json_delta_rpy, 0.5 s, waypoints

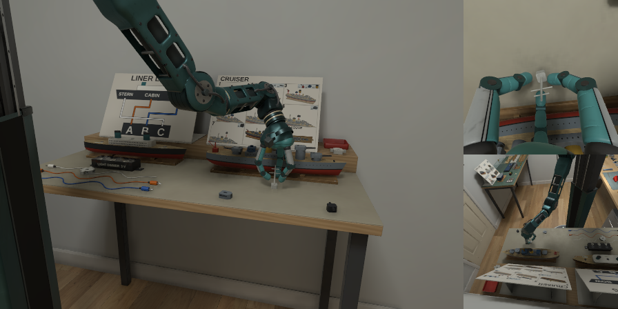R 524 165 38, 0 0 -100, -36 93 -1, 29, tips 0 -25 151, 18 11 150, -20 11 150. Base. Camera 159 -597 322, 28 93 -26, 96 -28 2

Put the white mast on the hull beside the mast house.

{"arm": {"position": {"x": -0.2, "y": -0.1, "z": -22.3}, "rotation": {"roll": 0.0, "pitch": -0.1, "yaw": 0.0}, "grip": 0.28, "thumb": {"thumb_x": 0.0, "thumb_y": -4.4, "thumb_z": 2.2}, "index": {"index_x": 6.2, "index_y": 4.0, "index_z": 3.0}, "middle": {"middle_x": -5.4, "middle_y": 2.5, "middle_z": 2.5}}, "base": {"forward": -0.1, "left": 0.0, "turn_left": 0.0}}
